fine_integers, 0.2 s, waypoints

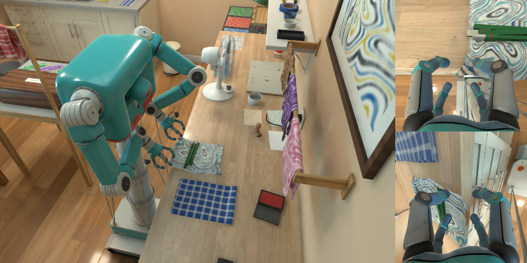R 229 -49 937, 63 1 -77, -55 71 -44, 56, tips 0 -35 123, 35 0 124, 0 35 123, -35 0 123. L 227 159 937, 65 2 -76, 55 -70 45, 57, tips 0 35 123, 35 0 123, 0 -35 124, -35 0 123. Base. Camera 582 -909 2011, -16 71 -69, 98 22 -1
22885,-4854,93694,-9545,22921,-3235,5634,0,-3509,12326,3505,0,12354,0,3465,12313,-3489,0,12321,22743,15858,93656,25188,10636,9338,5682,0,3527,12310,3511,0,12313,0,-3495,12356,-3520,0,12317,0,0,0

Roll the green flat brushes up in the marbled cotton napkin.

23196,-4253,92791,-9598,22799,-3209,5486,0,-3447,12325,3478,0,12353,0,3438,12312,-3463,0,12320,23021,15650,92807,25052,10583,9562,5533,0,3532,12307,3436,0,12313,0,-3468,12355,-3527,0,12314,20,1,-1
